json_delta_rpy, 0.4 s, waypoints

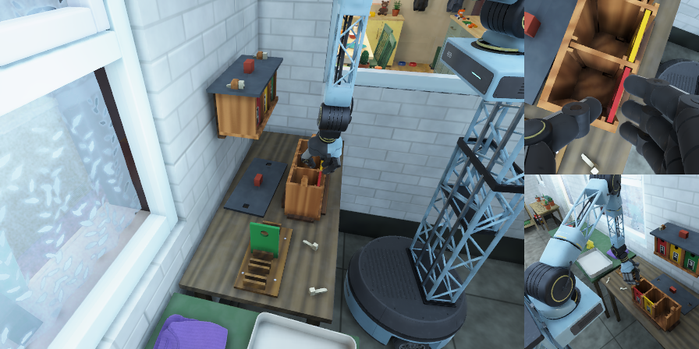R 572 105 261, 4 -42 -91, -99 -17 3, 22, tips 0 -23 176, 30 21 179, 0 21 179, -30 21 178. Base. Camera 675 1053 923, 9 -79 -61, -99 -12 0

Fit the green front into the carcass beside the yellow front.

{"arm": {"position": {"x": 61.7, "y": 88.7, "z": 2.5}, "rotation": {"roll": -1.0, "pitch": -0.8, "yaw": 26.1}, "thumb": {"thumb_x": 0.0, "thumb_y": -0.7, "thumb_z": 0.0}, "index": {"index_x": 0.0, "index_y": 0.1, "index_z": 0.0}, "middle": {"middle_x": 0.0, "middle_y": 0.5, "middle_z": 0.0}, "ring": {"ring_x": 0.0, "ring_y": 0.1, "ring_z": -0.1}}, "base": {"forward": -0.1, "left": 0.0, "turn_left": 0.0}}
